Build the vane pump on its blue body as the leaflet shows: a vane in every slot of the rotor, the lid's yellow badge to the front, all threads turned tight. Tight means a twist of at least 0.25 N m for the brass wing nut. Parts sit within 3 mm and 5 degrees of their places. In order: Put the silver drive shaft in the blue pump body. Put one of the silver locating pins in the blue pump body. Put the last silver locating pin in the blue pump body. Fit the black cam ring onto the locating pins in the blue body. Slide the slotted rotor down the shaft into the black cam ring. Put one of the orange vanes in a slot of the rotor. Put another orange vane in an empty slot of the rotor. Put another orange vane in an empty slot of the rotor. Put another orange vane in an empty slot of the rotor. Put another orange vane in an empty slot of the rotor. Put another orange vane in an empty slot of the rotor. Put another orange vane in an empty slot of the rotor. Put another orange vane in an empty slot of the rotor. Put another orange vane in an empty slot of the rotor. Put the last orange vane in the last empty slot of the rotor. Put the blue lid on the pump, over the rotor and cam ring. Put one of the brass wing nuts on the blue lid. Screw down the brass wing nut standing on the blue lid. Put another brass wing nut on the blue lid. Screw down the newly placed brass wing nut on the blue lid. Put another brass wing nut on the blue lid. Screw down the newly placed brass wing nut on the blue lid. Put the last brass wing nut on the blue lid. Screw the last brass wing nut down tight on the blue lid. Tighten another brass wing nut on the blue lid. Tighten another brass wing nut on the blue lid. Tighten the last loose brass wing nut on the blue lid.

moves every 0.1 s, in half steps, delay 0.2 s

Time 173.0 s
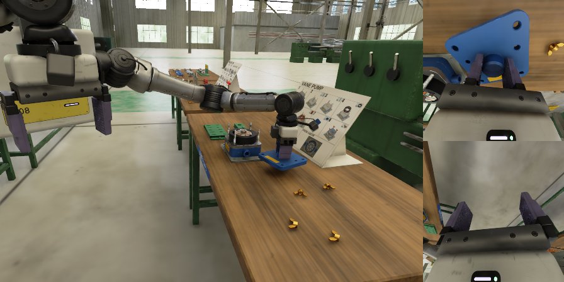C521 R450533338500600500428500430094e374499313 L565588460501600500497500400039e505552515

L451428574500516500500
L455438565500516500500e457316570
L458446559500514500500e451326545
L456456568499512502500e440356535
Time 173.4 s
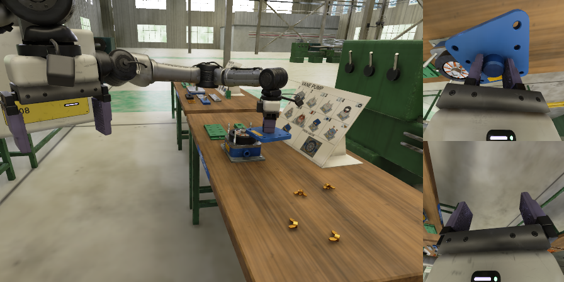C521 R450533338500600500428500430094e374499313 L554572476501600500486500401039e497529536

L445474580499516502500
L443494586500516500500
L452520572500514500500
L468538547500510500500
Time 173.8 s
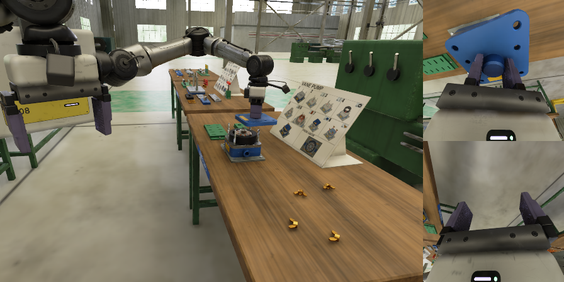C521 R450533338500600500428500431094e374499313 L543564490500600499474499403039e485496544

L485536522
L496522507
hold
hold
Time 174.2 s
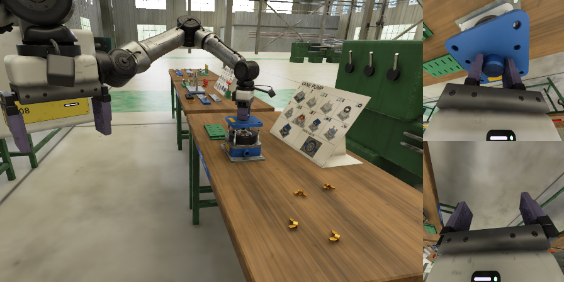C521 R450533338500600500428500430094e374499313 L535571501500600499467499406039e478490548

L502496501
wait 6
L502494501
hold
hold
hold
L502496501
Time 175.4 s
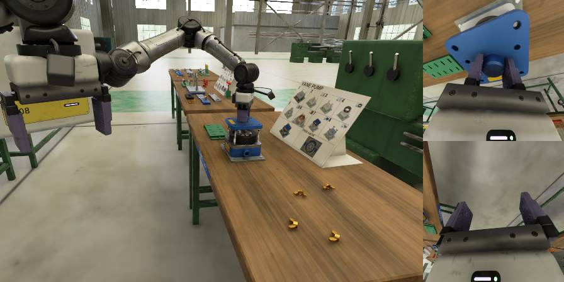C521 R450533338500600500428500430094e374499313 L535572502500600499467499406039e478490548

L504498500502500501500
L504500500
L504502500502500501500
L503504499
L503504499
L502506501
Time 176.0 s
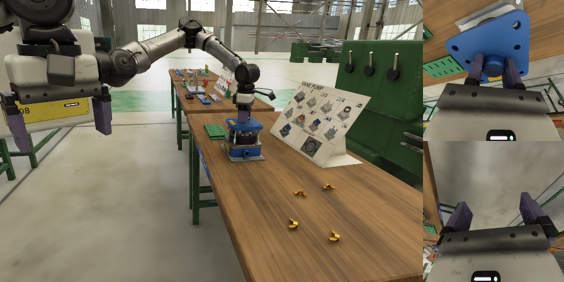C521 R450533338500600500428500430094e374499313 L536573502500600500467500406039e479491547

L502506501
L502510501
L502512501
L502508501
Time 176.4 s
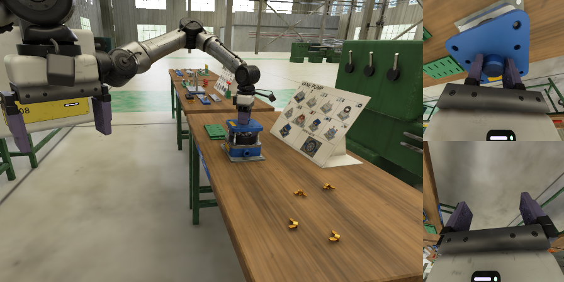C521 R450533338500600500428500430094e374499313 L536574501499600500467500406039e480491547

L502506501
L502506501
L502506501
L502510501
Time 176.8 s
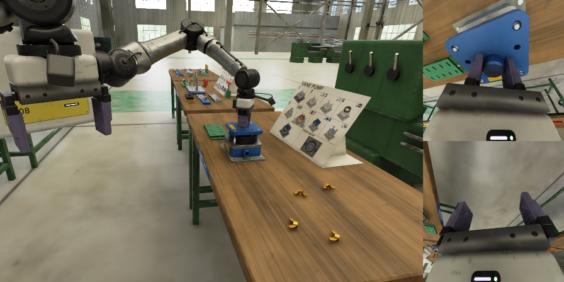C521 R450533338500600500428500430094e374499313 L536578501499600500467500406039e481493547

L502508501
L502506501
L502504501
hold
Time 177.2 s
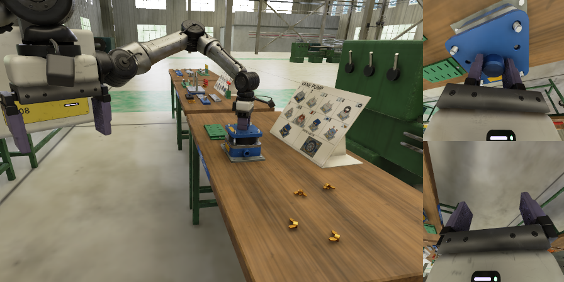C521 R450533338500600500428500430094e374499313 L536580501499600500467500406039e481494547

L502502501
hold
hold
L500496500
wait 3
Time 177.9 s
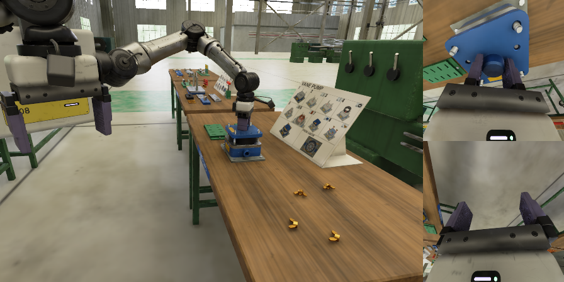C521 R450533338500600500428500430094e374499313 L536580501500600500467500406039e481494547

L502500501500500500510
hold
hold
hold
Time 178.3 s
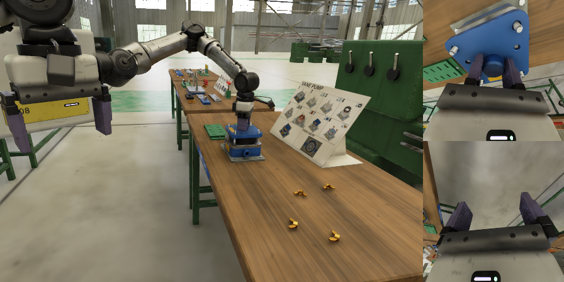C521 R450533338500600500428500430094e374499313 L536580501500600500467500406039e481494547

hold
hold
hold
hold
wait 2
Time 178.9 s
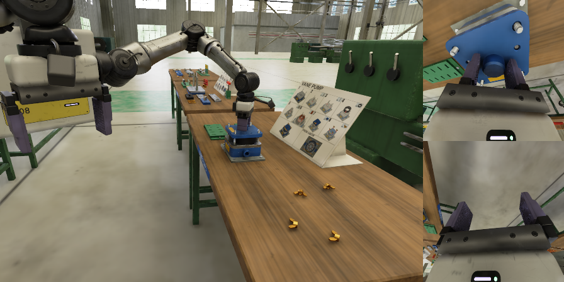C521 R450533338500600500428500430094e374499313 L536580502500600500467500406049e481494547

L498500499
hold
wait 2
Le497508505
Le497522512
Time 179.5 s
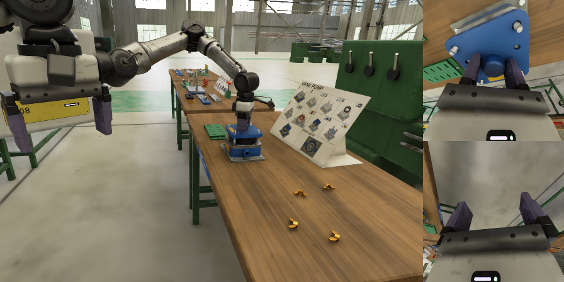C521 R450533338500600500428500430094e374499313 L536580501500600500467500406049e481494547

Le495530515
Le495532515
Le496534513
Le493532514
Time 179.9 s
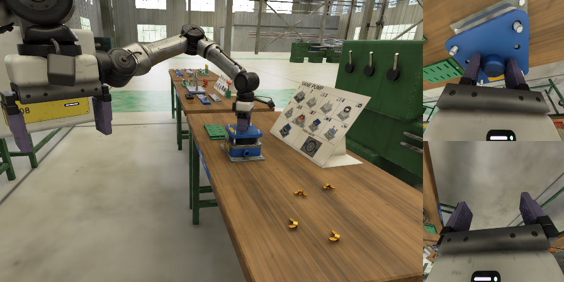C521 R450533338500600500428500430094e374499313 L536580502500600500467500406049e481498549

Le494530513
Le495530511
Le496528509
Le496528507
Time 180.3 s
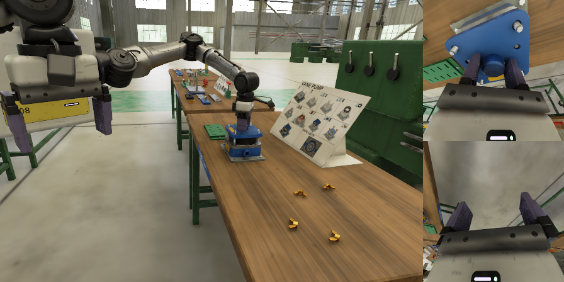C521 R450533338500600500428500430094e374499313 L536580502500600500467500406049e479505552

Le496528507
Le497526505
Le497528505
Le498526504
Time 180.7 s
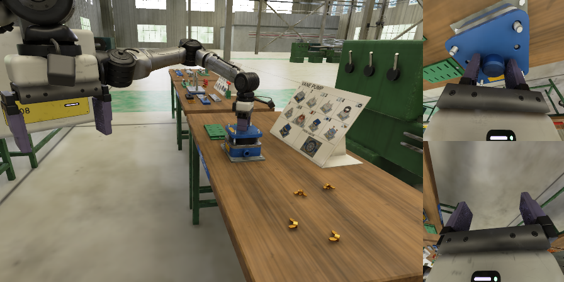C521 R450533338500600500428500430094e374499313 L536580501500600500467500406049e478511554

Le498526504
Le498530504
Le498528504
Le498524504
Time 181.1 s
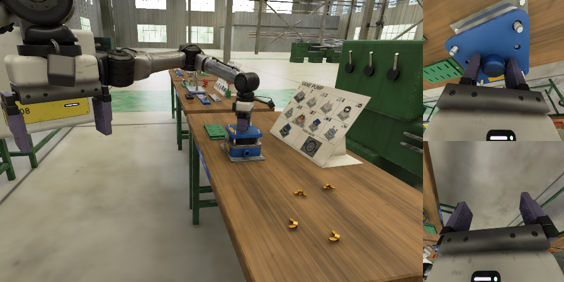C521 R450533338500600500428500430094e374499313 L536580502500600500467500406049e477516555

hold
hold
L500482500
L501466498500500500505
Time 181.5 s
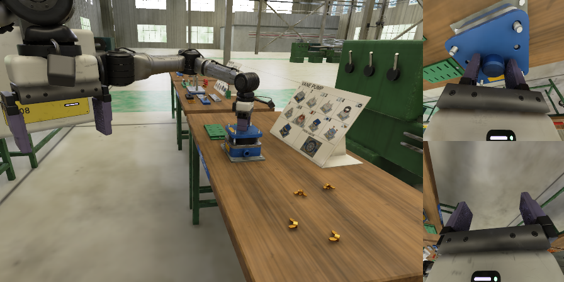C521 R450533338500600500428500430094e374499313 L536580502500600500467500406049e477521556

L503466495503504499500
L507476486505508498500
L518486462510520498500
L529494441517534497500
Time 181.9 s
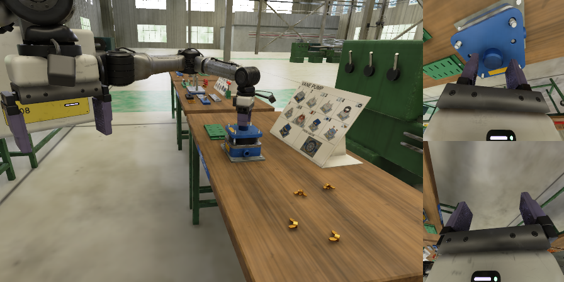C521 R450533338500600500428500430094e374499313 L536574501500600502465502406054e477521556

L539500419522548495500
L544500406528556498500
L546500400531558500500
L547498398532556502500
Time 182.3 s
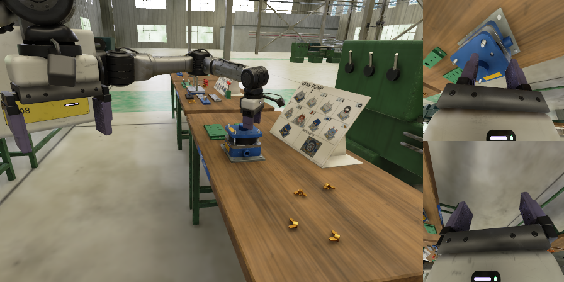C521 R450533338500600500428500430094e374499313 L543573487505599515440515421054e488521546

L546498400532556507500e573508387
L546498400534556508500e563502379
L547500398535554510500e553504372
L545510398536552513500e544508364
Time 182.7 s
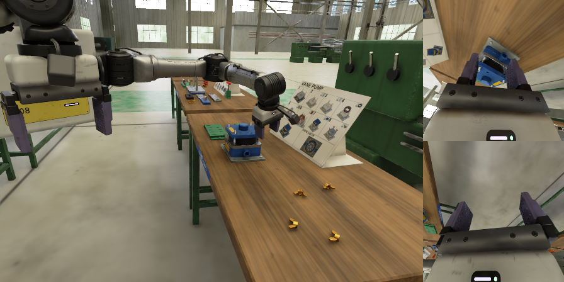C521 R450533338500600500428500430094e374499313 L553573465512593535413527459054e506524523

L545530399537552516500e533512358
L546548400538550518500e522518350
L545564404537546520500e508528342
L541572411534542521500e492536343
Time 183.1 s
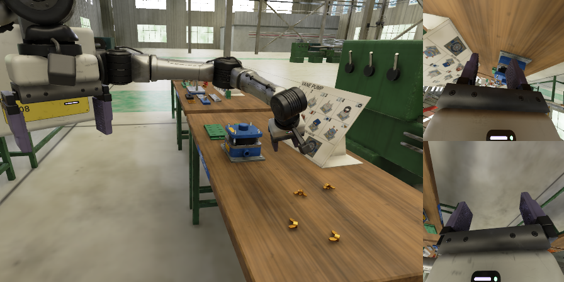C521 R450533338500600500428500430094e374499313 L564577443519583553402521503054e516525494

L532576429527532518500e479548370
L522572451519522511500e474552398
L511554478511512505500
L506534496
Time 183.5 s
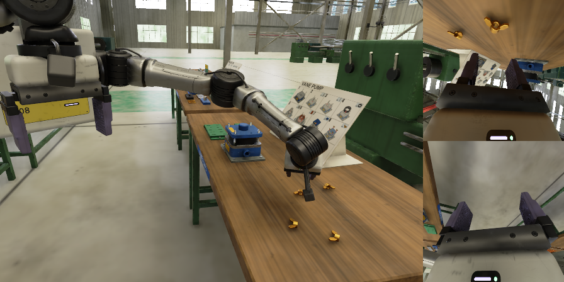C521 R450533338500600500428500431094e374499313 L571592425524572565405502532054e515533461

L505518504
hold
hold
hold
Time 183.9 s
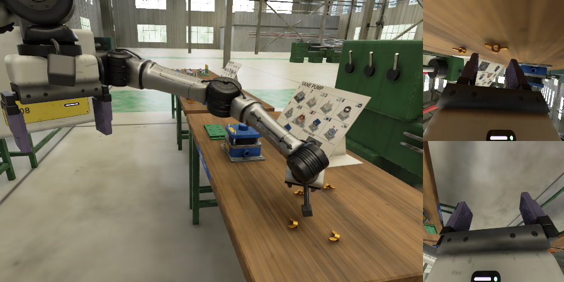C521 R450533338500600500428500430094e374499313 L572598423525570566407500536054e512539453

hold
L500500500
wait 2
L500510500
L500520500
L500524500
